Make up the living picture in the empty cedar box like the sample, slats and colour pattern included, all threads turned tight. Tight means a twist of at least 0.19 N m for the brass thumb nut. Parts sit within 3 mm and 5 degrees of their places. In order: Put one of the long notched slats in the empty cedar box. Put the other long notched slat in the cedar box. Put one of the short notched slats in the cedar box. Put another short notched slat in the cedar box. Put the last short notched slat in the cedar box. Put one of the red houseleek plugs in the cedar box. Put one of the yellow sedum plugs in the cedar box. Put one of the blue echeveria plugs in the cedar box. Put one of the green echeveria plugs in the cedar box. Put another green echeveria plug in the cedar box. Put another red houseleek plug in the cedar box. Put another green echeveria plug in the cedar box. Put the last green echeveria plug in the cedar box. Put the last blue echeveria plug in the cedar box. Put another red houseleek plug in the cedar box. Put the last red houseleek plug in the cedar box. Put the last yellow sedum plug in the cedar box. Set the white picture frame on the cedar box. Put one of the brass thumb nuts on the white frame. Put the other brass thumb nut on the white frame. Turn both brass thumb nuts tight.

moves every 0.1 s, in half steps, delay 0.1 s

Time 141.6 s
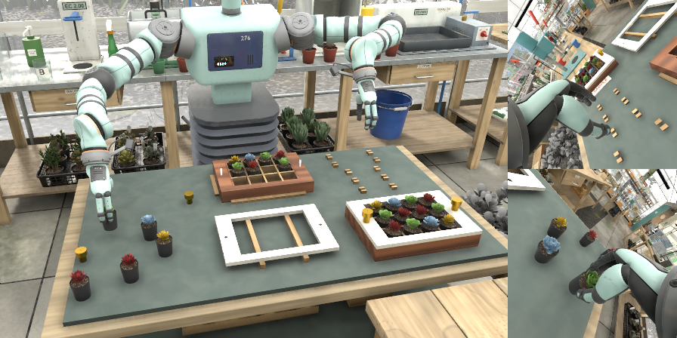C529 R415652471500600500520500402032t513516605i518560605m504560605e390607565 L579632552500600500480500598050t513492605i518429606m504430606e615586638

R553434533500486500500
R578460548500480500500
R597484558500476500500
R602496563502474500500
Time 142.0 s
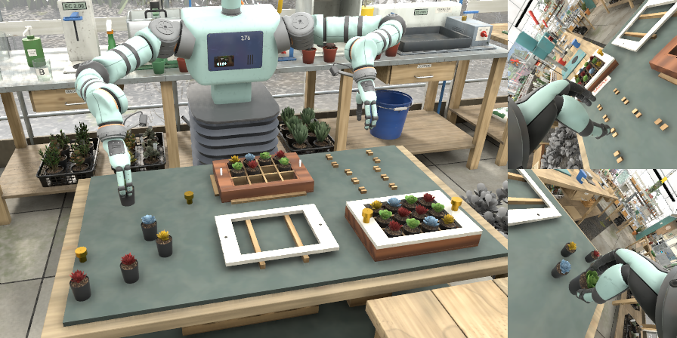C529 R428641479499600499532499405032t513516605i518560605m504560605e386603567 L579632552500600500480500598050t513492605i518429606m504430606e615586638

R602498563502474498500
R602498563500474498500
R604498564500472498500
R604498564502472498500
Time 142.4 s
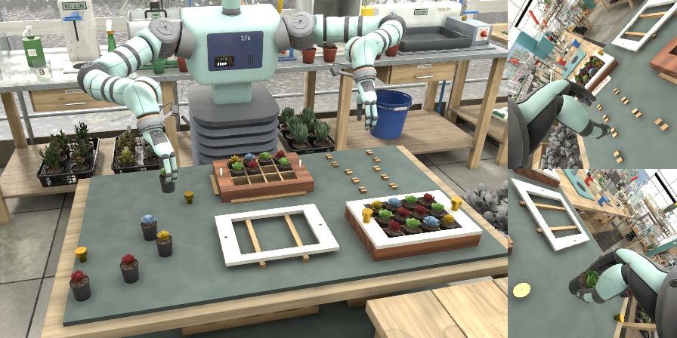C529 R450641493499600499549500413032t513516605i518560605m504560605e387604567 L579632552500600500480500598050t513492605i518429606m504430606e615586638

R604498564502474498500
R602498563500474500500
R602496561500474500500
R600496561502474498500
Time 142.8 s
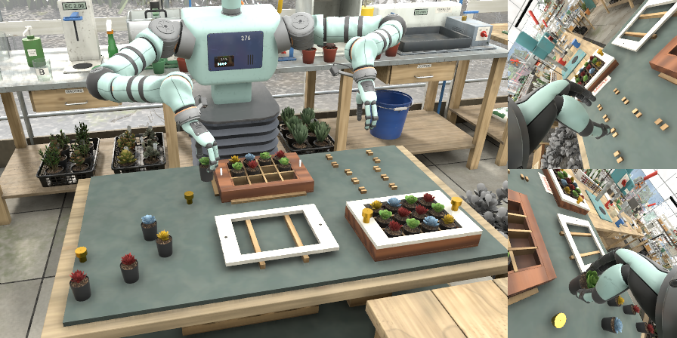C529 R473641507499600499566500425032t513516605i518560605m504560605e394606563 L579632552500600500480500598050t513492605i518429606m504430606e615586638

R600496563500474498500
R600496563500474498500
R595502558500474498500
R567524544500482500500
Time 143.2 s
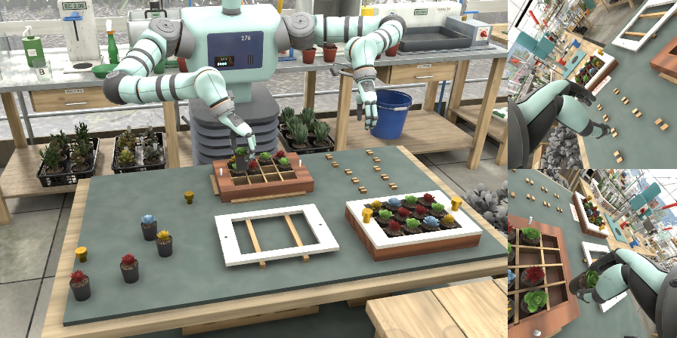C529 R495641520500600500579500439032t513516605i518560605m504560605e406608559 L579632552500600500480500598050t513492605i518429606m504430606e615586638

R538544526500490500500
R514542513
R501530504500498498500
R498514502
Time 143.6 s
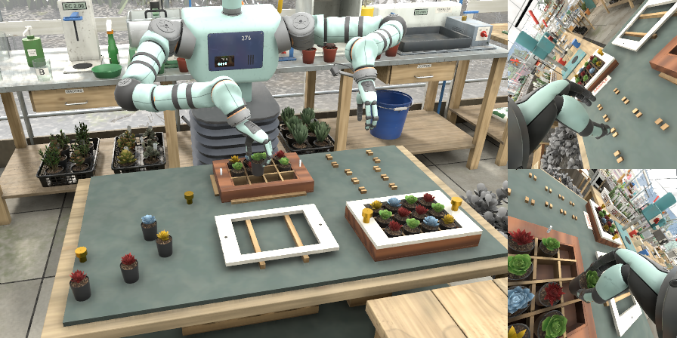C529 R503649525499600500584500445032t513516605i518560605m504560605e413613559 L579632552500600500480500598050t513492605i518429606m504430606e615586638

hold
hold
hold
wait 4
R494496501
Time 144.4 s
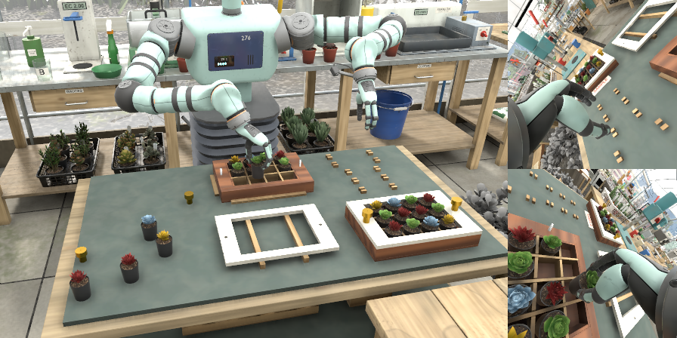C529 R503651525500600500584500445032t513516605i518560605m504560605e413614559 L579632552500600500480500598050t513492605i518429606m504430606e615586638

hold
hold
hold
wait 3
R498512502
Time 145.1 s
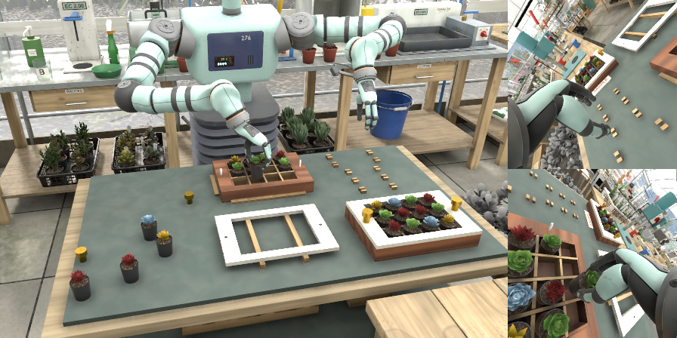C529 R503651525500600500584500445032t513516605i518560605m504560605e413614559 L579632552500600500480500598050t513492605i518429606m504430606e615586638

R496526499
R496534499
R498534502
R499526504
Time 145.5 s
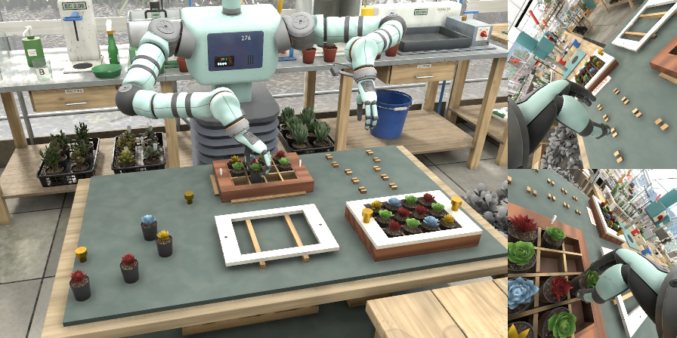C529 R502657524500600500584500445032t513516605i518560605m504560605e413617560 L579632552500600500480500598050t513492605i518429606m504430606e615586638

R499514504
R498504502
hold
R498498502
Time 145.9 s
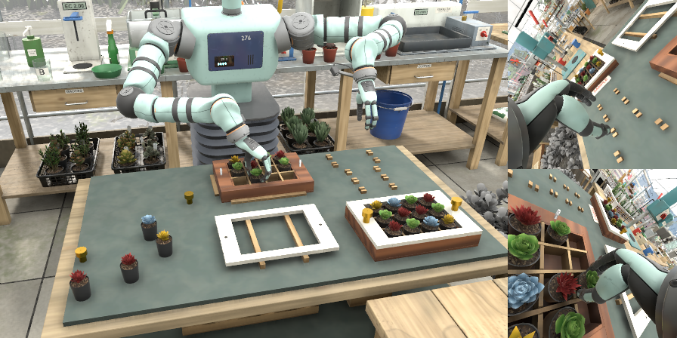C529 R503660525500600500584500445032t513516605i518560605m504560605e413620561 L579632552500600500480500598050t513492605i518429606m504430606e615586638

hold
Rt501507499i499496499m500498500
Rt500502500i500499500m500499500
R498498502t500499500i500501500m500501500
Rt500499500i500501500m500501500
Rt500498500i500502500m500502500
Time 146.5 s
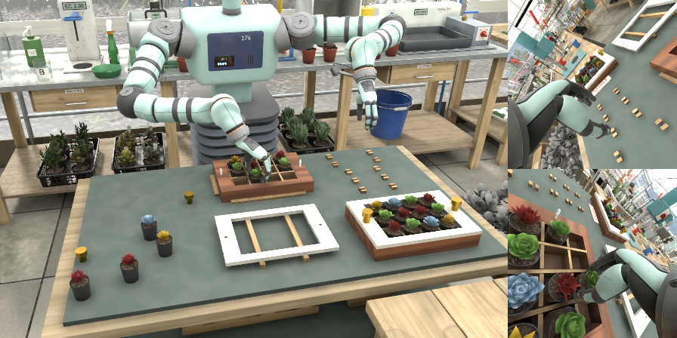C529 R503661525500600500584500445033t513515605i518561606m504560606e413620561 L579632552500600500480500598050t513492605i518429606m504430606e615586638

Rt500498500i500503500m500503500
Rt500494500i500507500m500507500
R498496502t500490499i500514499m500514499
R498492502t500491500i499516499m500516499
R498476502t500495500i500508500m500510500
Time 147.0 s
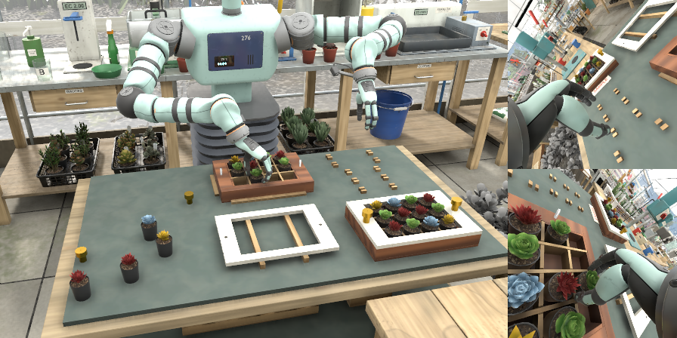C529 R502661525500600500584500445047t513509605i518568605m504568605e413620561 L579632552500600500480500598050t513492605i518429606m504430606e615586638

R496456501500502500500i500501500m500502500
R487434493500504500500m500497501
R473422480500508500500i500498500m500497500
R444446456500520500500
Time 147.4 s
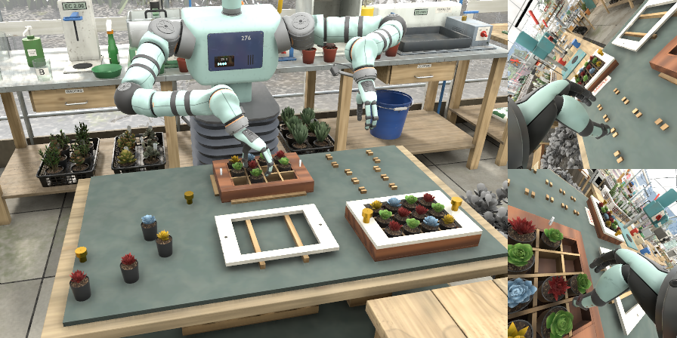C529 R501652524500600500583500444060t513504605i518576605m504576605e412615560 L579632552500600500480500598050t513492605i518429606m504430606e615586638

R417482436500528500500
R405500426500532500500
R401502423500532500500
R403504426500532500500
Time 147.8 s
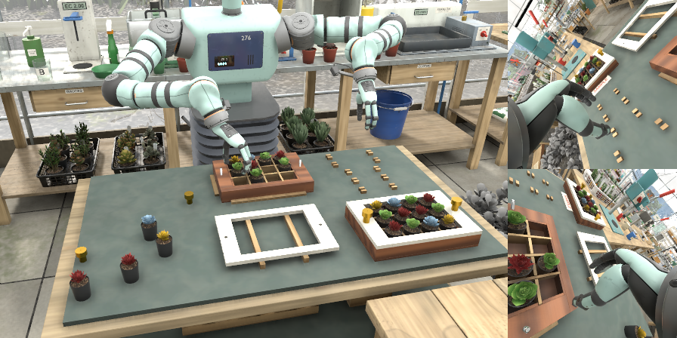C529 R486646511500600500571500429059t513504605i518575605m504575605e403610560 L579632552500600500480500598050t513492605i518429606m504430606e615586638

R404504428498534502500
R405504426498534502500
R405504426498532500500
R405504426498532500500
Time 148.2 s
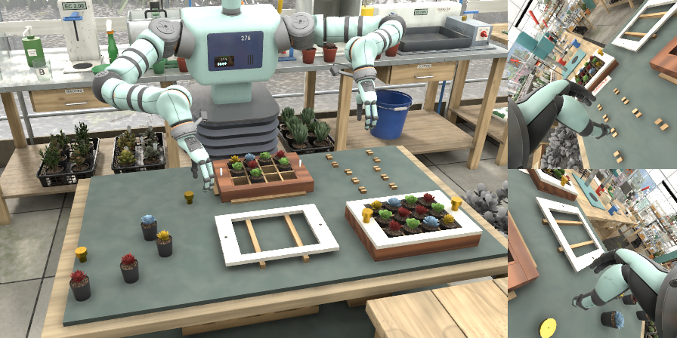C529 R465647493500600500551500414059t513504605i518575605m504575605e397608562 L579632552500600500480500598050t513492605i518429606m504430606e615586638

R407504426500532502500
R417502435500530502500
R431502447498526502500
R452500464498518502500
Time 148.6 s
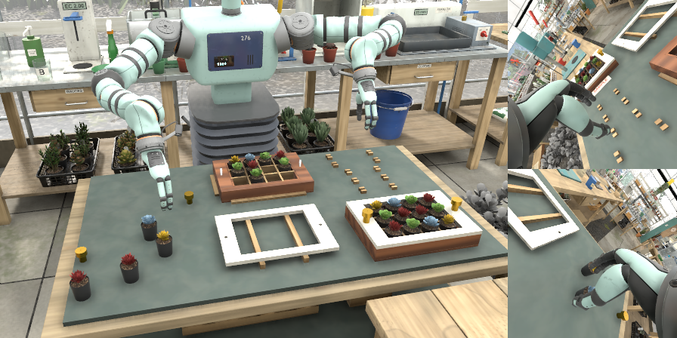C529 R445649477500600501529501404059t513504605i518575605m504575605e398607562 L579632552500600500480500598050t513492605i518429606m504430606e615586638

R471498480498510500500
R487498491
hold
R500496502500500502500
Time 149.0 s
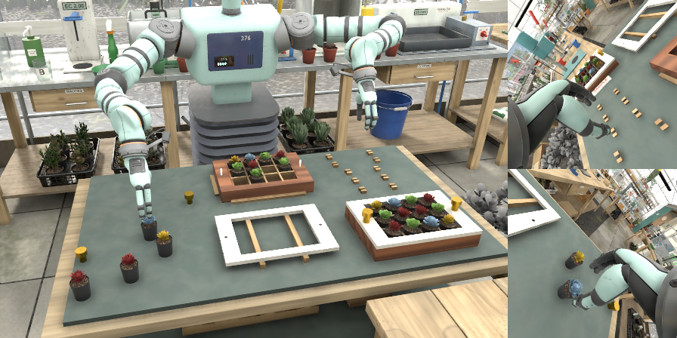C529 R438649471501600500521500402059t513504605i518575605m504575605e400607561 L579632552500600500480500598050t513492605i518429606m504430606e615586638

hold
hold
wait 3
R501496504
hold
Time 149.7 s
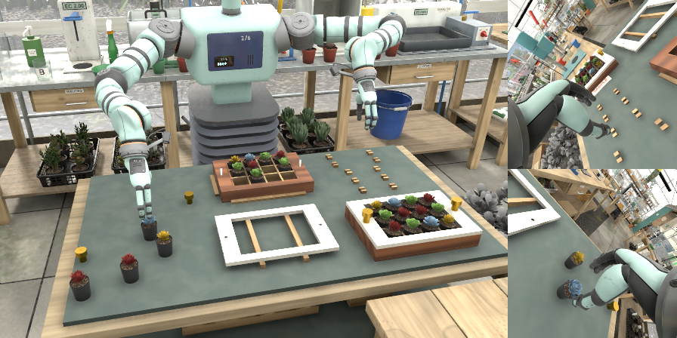C529 R438649471500600500521500402059t513504605i518575605m504575605e400606560 L579632552500600500480500598050t513492605i518429606m504430606e615586638

hold
hold
R499512504t500504500i500494500m500495500
R499528504
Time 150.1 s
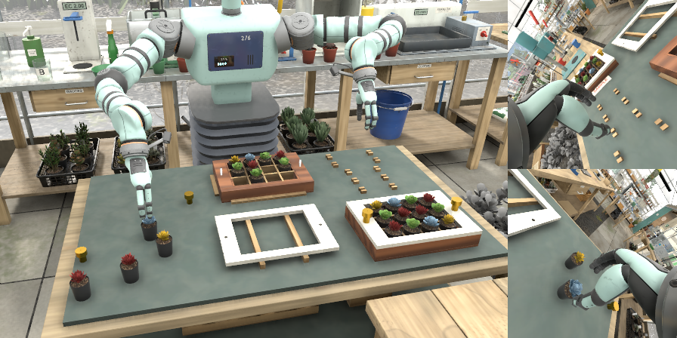C529 R438650471500600500521500402058t513504605i518575605m504575605e400606561 L579632552500600500480500598050t513492605i518429606m504430606e615586638

R499542506i500494500m500495500
R501546506t500504500i500495500m500495500
R501538506i500495500m500495500
R499526506t500504500i500495500m500495500
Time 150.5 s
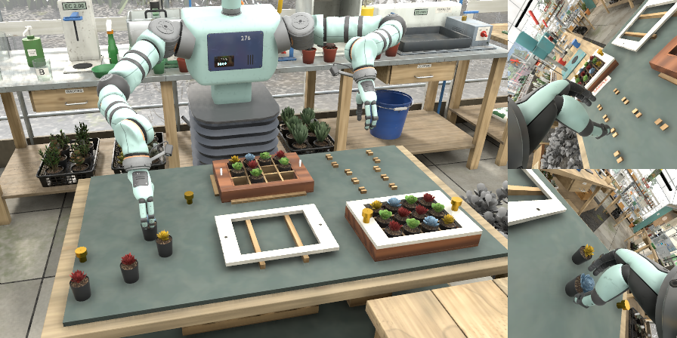C529 R438659472500600500521500402046t513509605i518567605m504568605e401611561 L579632552500600500480500598050t513492605i518429606m504430606e615586638

R499512504t500504500i500495500m500495500
Rt500504500i500495500m500495500
Rt499504500i500495500m500495500
Rt499505500i500495500m500495500
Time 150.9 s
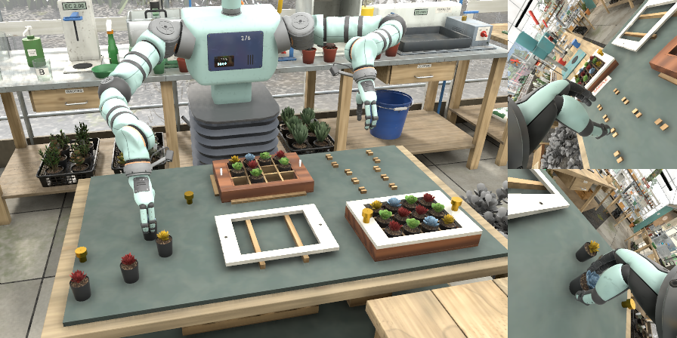C529 R438662472500600500521500402036t513513605i518561605m504562605e401612562 L579632552500600500480500598050t513492605i518429606m504430606e615586638

Rt500502500i500495500m500495500
Rt500503500i500499500m500499500
Rt501508499i500497499m500499499
R500494502t501511498
R500478502t501509498i499496499m500498499
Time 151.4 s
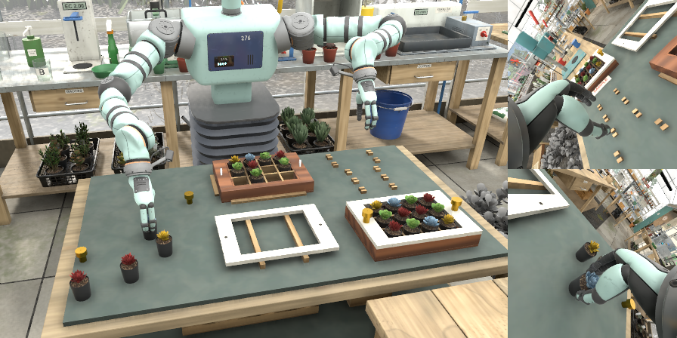C529 R438662472500600500521500402033t513514605i518559605m504560606e401612562 L579632552500600500480500598050t513492605i518429606m504430606e615586638

R499458504t500509499i499494499m500495499
R499434504i499493499e491466494
R503418507
R528422524500492500500
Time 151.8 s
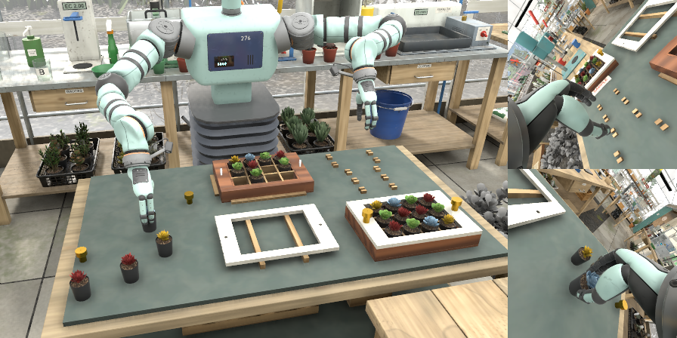C529 R438654472500600500521500402032t513515605i517559605m503559605e399608561 L579632552500600500480500598050t513492605i518429606m504430606e615586638

R557438542500482500500
R578462558500476500500
R592484569500472500500
R598496573502472498500
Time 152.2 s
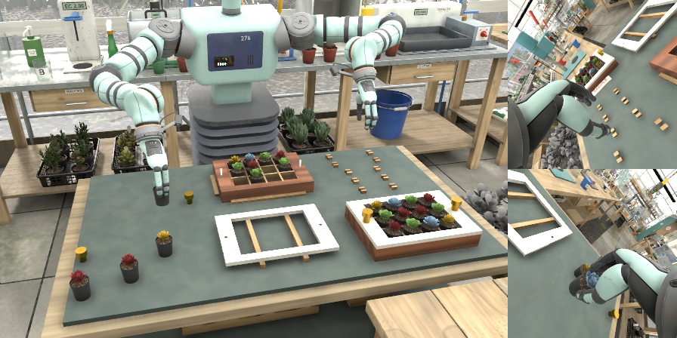C529 R449641480499600499531499405032t513514605i517558605m503559605e396604561 L579632552500600500480500598050t513492605i518429606m504430606e615586638

R600498573502470498500
R602498573500470498500
R600498573500470498500
R600498573502470500500
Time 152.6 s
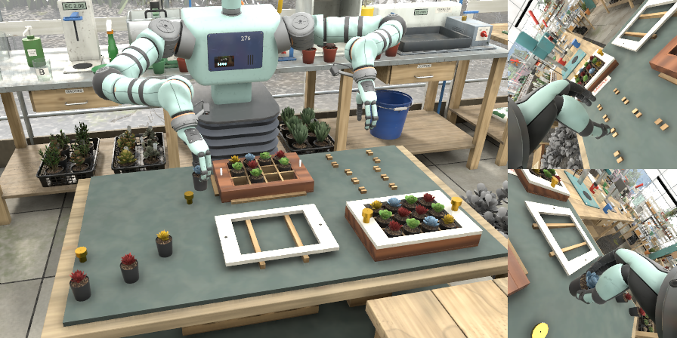C529 R471641496500600499551499414032t513514605i517558605m503559605e399606561 L579632552500600500480500598050t513492605i518429606m504430606e615586638

R600498573502470500500
R598496573500470498500
R598496573500470498500
R596496572500472500500
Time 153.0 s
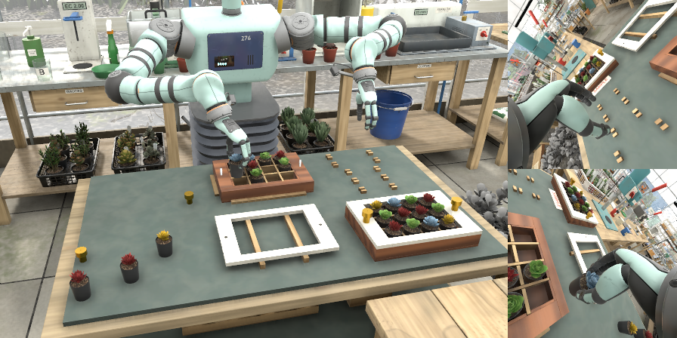C529 R493641511500600499569500428032t513514605i517558605m503559605e409607558 L579632552500600500480500598050t513492605i518429606m504430606e615586638

R590500569500472500500
R567524552500478498500
R541544531500488498500
R517542516
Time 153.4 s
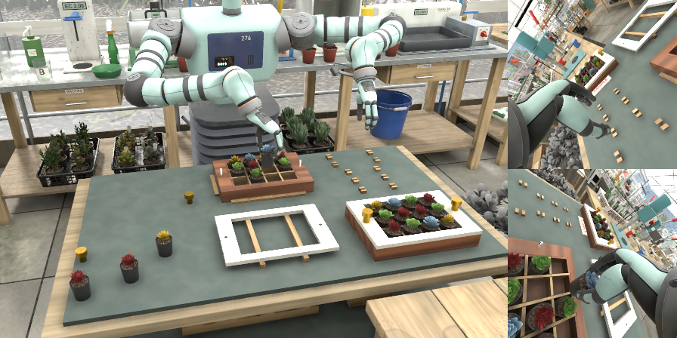C529 R512643526500600499582500443032t513514605i517558605m503559605e421610557 L579632552500600500480500598050t513492605i518429606m504430606e615586638

R501530506
R496514501
hold
R498496502500498500500
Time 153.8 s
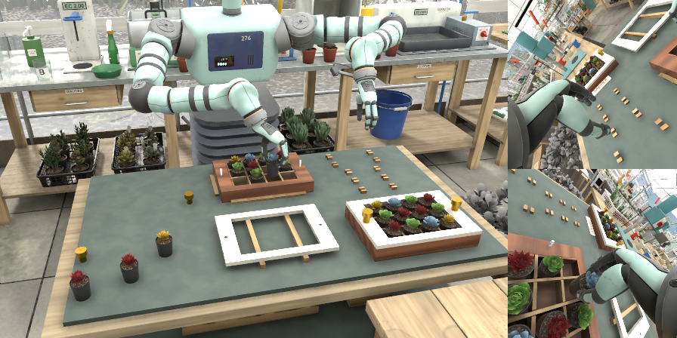C529 R514651527500600500583500445032t513514605i517558605m503559605e423614558 L579632552500600500480500598050t513492605i518429606m504430606e615586638

hold
hold
R498498502
hold
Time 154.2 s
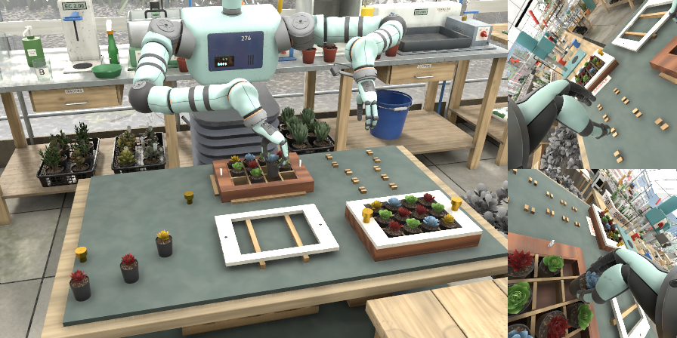C529 R514651527500600500584500445032t513514605i517558605m503559605e423614558 L579632552500600500480500598050t513492605i518429606m504430606e615586638

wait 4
R496496501
hold
hold
hold
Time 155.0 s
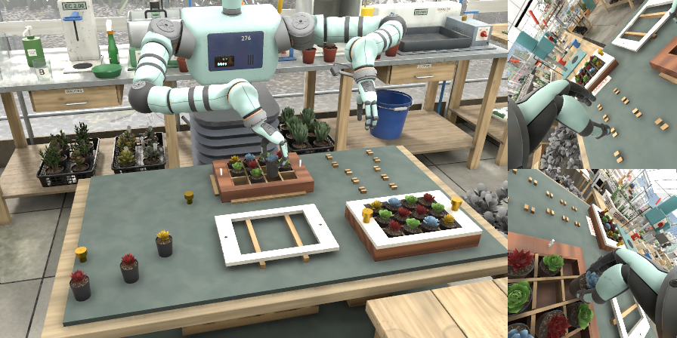C529 R514651527500600500584500445032t513514605i517558605m503559605e423614558 L579632552500600500480500598050t513492605i518429606m504430606e615586638

Rt499510498i500495499m500497499
hold
hold
R500510502
R502526502
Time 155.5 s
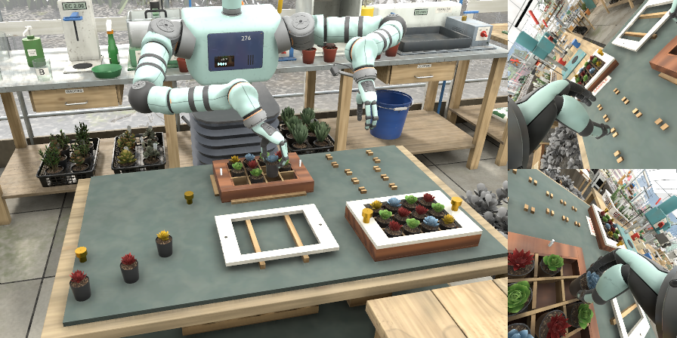C529 R514651527500600500584500445032t512515604i518558605m503559605e423614558 L579632552500600500480500598050t513492605i518429606m504430606e615586638

R500534502
R498534502
R498526502
R498514502
